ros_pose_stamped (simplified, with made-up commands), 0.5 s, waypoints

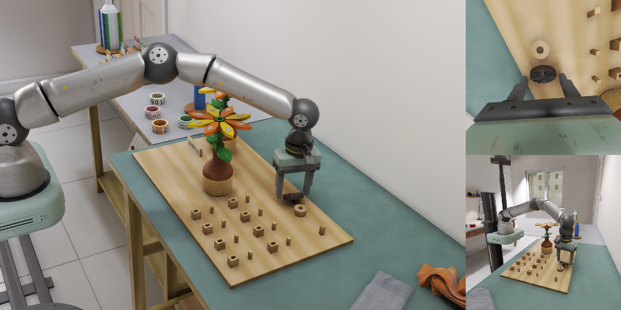R 666 -289 42, 0 0 -100, -97 24 0, 65. Base. Camera -49 -1157 816, 44 73 -52, 87 -49 5
pose: {position: {x: 0.6665, y: -0.2887, z: 0.0418}, orientation: {x: 0.615, y: -0.789, z: -0.001, w: 0.000}}
gripper: {position: 0.0651}
base: {forward: 0.0000, left: 0.0000, turn_left: 0.000}

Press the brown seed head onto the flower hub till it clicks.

pose: {position: {x: 0.6664, y: -0.2890, z: 0.0391}, orientation: {x: 0.615, y: -0.789, z: -0.001, w: 0.001}}
gripper: {position: 0.0418}
base: {forward: 0.0000, left: 0.0004, turn_left: 0.000}
